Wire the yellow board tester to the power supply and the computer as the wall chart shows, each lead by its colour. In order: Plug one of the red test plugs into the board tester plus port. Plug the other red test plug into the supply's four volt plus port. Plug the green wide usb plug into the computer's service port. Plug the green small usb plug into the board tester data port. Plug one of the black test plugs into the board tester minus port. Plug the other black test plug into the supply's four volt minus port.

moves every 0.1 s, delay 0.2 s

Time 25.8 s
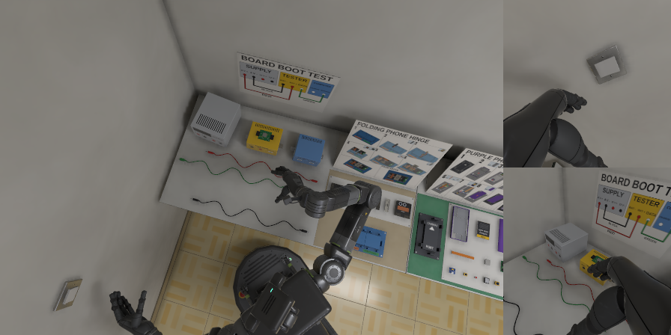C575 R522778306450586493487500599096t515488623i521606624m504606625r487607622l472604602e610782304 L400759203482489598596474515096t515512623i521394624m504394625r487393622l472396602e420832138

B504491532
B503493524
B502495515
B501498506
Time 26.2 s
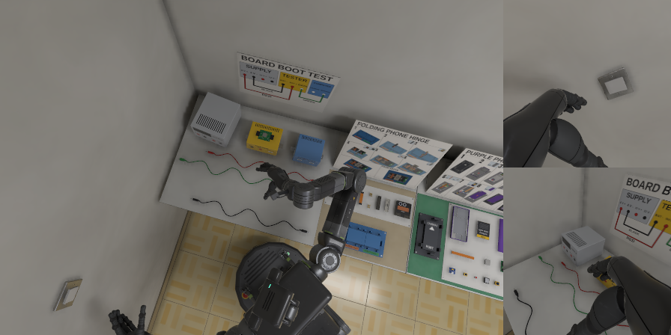C575 R511778308451586488476500597096t515488623i521606624m504606625r487607622l472604602e599782315 L401759192472489595593474525096t515512623i521394624m504394625r487393622l472396602e428832131

hold
hold
hold
hold
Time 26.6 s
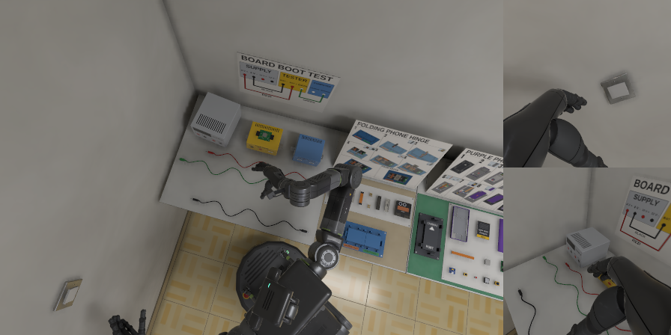C575 R509778308451586487474500597096t515488623i521606624m504606625r487607622l472604602e598782316 L401759190470489595593474527096t515512623i521394624m504394625r487393622l472396602e428832130

hold
Rm500499500
Ri498500500m500485500r500492501l500498501
Ri496500500m500453485r500462496l502480507
Ri495500500m501445465r502438471l505449498
Rm502460454r502448450l507439471
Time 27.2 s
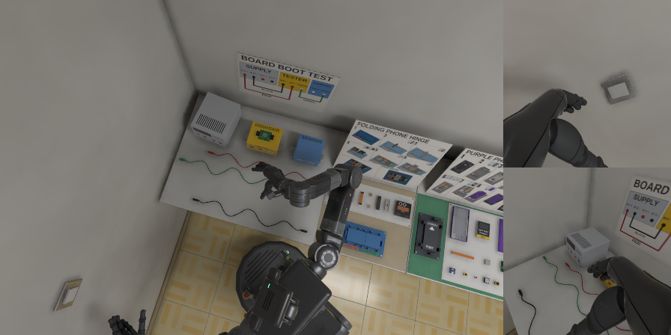C575 R509778308451586487474500597096t515488623i520606624m504595625r487601622l472602603e598782316 L401759190470489595593474527096t515512623i521394624m504394625r487393622l472396602e428832130

Ri498500500m502484466r503476452l505461452
Rl502487463
Rm501499495l500501486
Rr500500498l501500498
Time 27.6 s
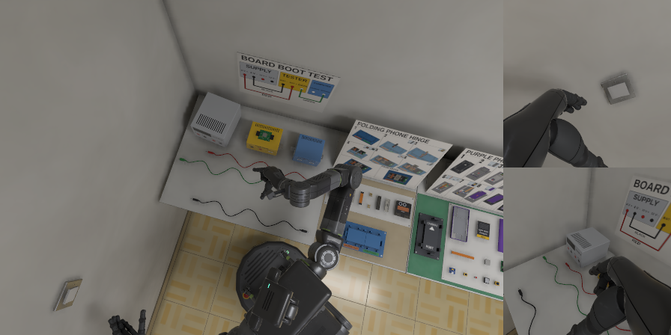C575 R509778308451586487475500597072t515488623i516605624m506544577r490540571l479538569e598782316 L401759190470489595593474527096t515512623i521394624m504394625r487393622l472396602e428832130

R499501501t500505501i500495501m500500499l500501497
R496505504500502500500t500511502i500489502
R491512510500504499500t500512501i500488501
R485519515500506499500t500511499i500487495
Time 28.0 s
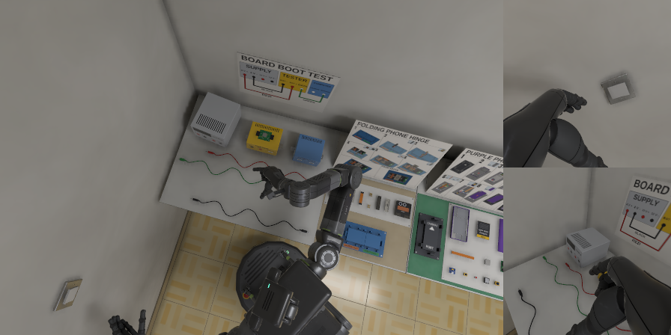C575 R508779308451586488475500597063t515493624i515599625m506544575r490540566l478539560e598782316 L401759190470489595593474527096t515512623i521394624m504394625r487393622l472396602e428832130

R478527521500508499500t500510494i500489490
R473533526500509499500t500511487i501488483
R471537530500511499500t501511484i501490487
R470538531500511499500t501509488i501490493
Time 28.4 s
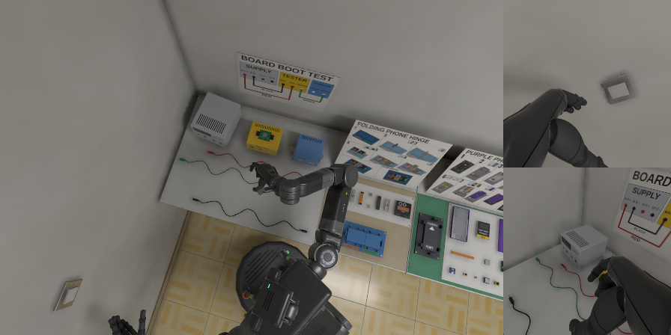C575 R500788316452587492485501599038t516509619i516581615m506544574r490540566l478539560e593785318 L401759190470489595593474527096t515512623i521394624m504394625r487393622l472396602e428832130

R469539530500512499500t501512494i501490499
R469539530500512499500t500510498i500495500
R469539530501512499500t501509499i501495500
R469539531501512499500t499498499i500498499r500500499
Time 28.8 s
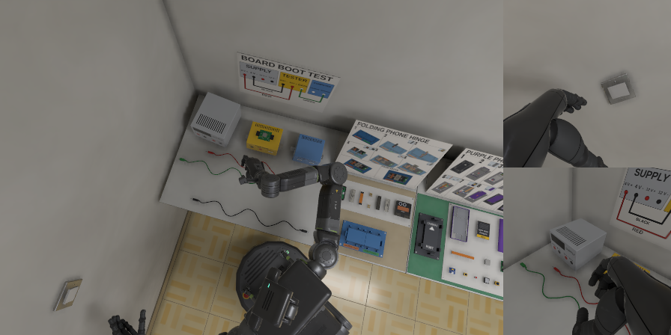C575 R488804328453588498499502600019t517523607i517569608m506544574r490540566l478539560e583791320 L401759190470489595593474527096t515512623i521394624m504394625r487393622l472396602e428832130

R470539531501512499500t500504498i501491496m500500497r500500497l501500498
R470538531500512499500t500498500i500498500m499500500r499500500l501500500
R470537530500512499500t501502500m500500501r500500501
R469538530500512499500i500499501m500500501r500500501
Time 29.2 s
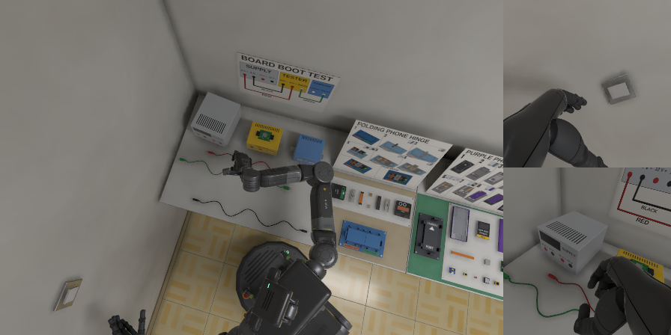C575 R476819340455589506515501599012t517526606i518563606m506544573r490540565l479539559e570797320 L401759190470489595593474527096t515512623i521394624m504394625r487393622l472396602e428832130

R469538531501512499500t501509497i502491496m500500498r500500498l500500498
R470538531501511499500t500501500i500501500m500500501r500500501l500499500
R472535529501511499500t500500501m500500501r500500501l500500501
R475531525500510499500
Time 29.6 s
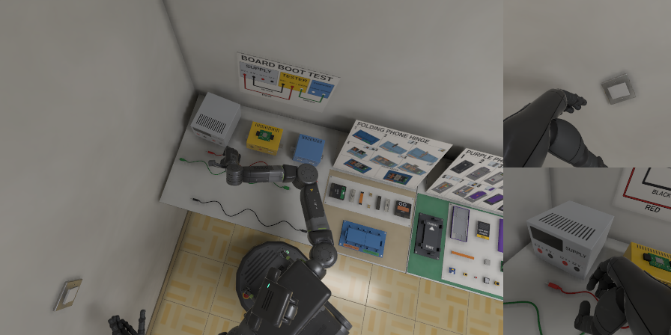C575 R464834352458590512529501596006t518531604i519560605m506544573r490540565l479539558e555802318 L401759190470489595593474527096t515512623i521394624m504394625r487393622l472396602e428832130

R480524519501508499500
R487516514501505500500
R493509508501503501500
R498503504500502501500
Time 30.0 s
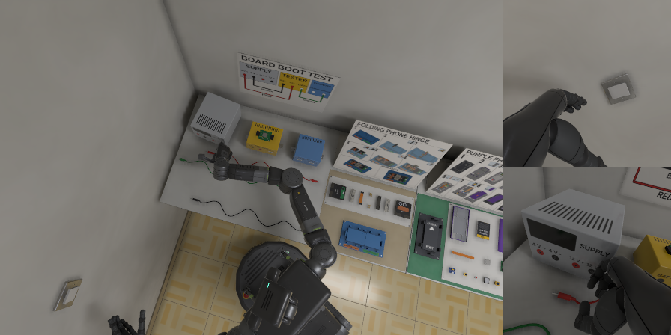C575 R456845360462591517539500592011t517528606i518566607m506544574r490540566l479539560e543805314 L401759190470489595593474527096t515512623i521394624m504394625r487393622l472396602e428832130

R501500502
Ri500500501
hold
R501500501t499497500i499504500
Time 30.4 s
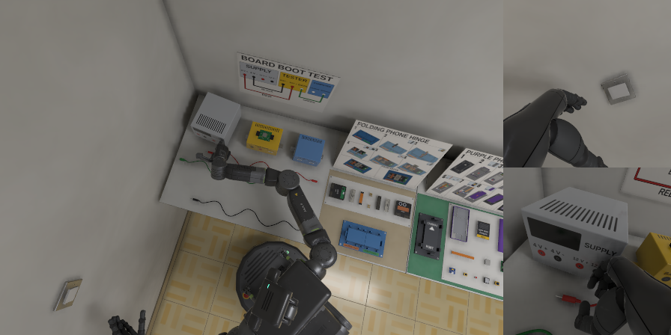C575 R455846361461591518541499591011t517528606i518565608m506544574r490540566l479539560e541805313 L401759190470489595593474527096t515512623i521394624m504394625r487393622l472396602e428832130

R499503501t499494501i499507500
R497507502t500495500i499508500
R493512503t500497500i499507500
R491517505
R490520505
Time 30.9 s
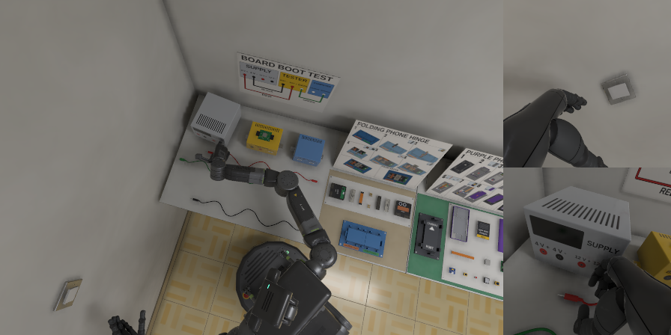C575 R453848361461590519541499591020t517523606i517572608m506544574r490540566l479539560e539806312 L401759189470489595593474527096t515512623i521394624m504394625r487393622l472396602e428832130

R492519504
R495516502
R499512501i500500499
R500508501i500499500
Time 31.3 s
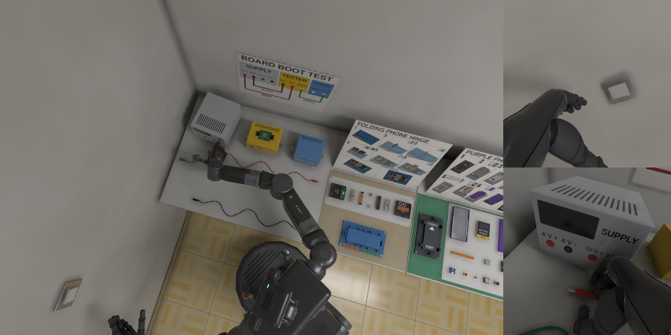C575 R449855362462591518541499591021t517523606i516574608m506544574r490540566l479539560e534809309 L401759190470489595593474527096t515512623i521394624m504394625r487393622l472396602e428832130

R501506501499499500500t500501500i500500499
Rt500505499i500496499m500500499r500500498l500500499
Rt500509499i501492498m500500497r500500497l501500497
Rt500512498i501490497r500500497
